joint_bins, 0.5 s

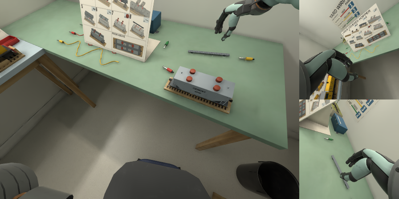R joints 96 58 -54 87 96 -84 54, 678 -154 948, 4 2 -100, 94 35 4, 30, tips 13 18 105, 18 61 106, 3 60 105. L joints 111 124 -44 111 149 -123 75, 374 433 1148, 0 0 -100, -98 -20 0, 29, tips 13 -18 105, 18 -60 106, 4 -60 106. Torso joints 117. Base. Camera 228 17 1199, 47 14 -87, 18 -98 -6

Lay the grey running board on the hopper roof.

128 88 111 61 83 140 157 95 128 128 128 128 128 128 128 128 128 128 128 128 128 128 128 128 94 128 128 128 128 128 128 128 128 128 128 128 128 128
